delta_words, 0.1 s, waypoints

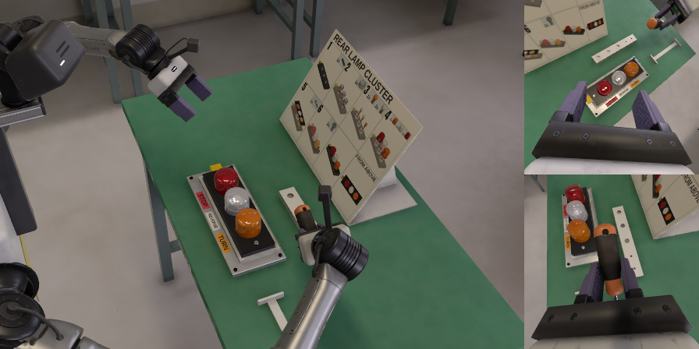R 115 999 837, -20 62 76, 95 -7 31, 29. L -135 885 1120, 70 64 -30, -37 -3 -93, 72. Base. Camera 1979, 1 70 71, 100 -1 0

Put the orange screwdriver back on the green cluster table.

R right 59 down 38 near 20 tipnear 7 cw 1 close 17 L left 33 down 21 away 60 tipaway 1 ccw 22 tipleft 3 open 7 B500500500
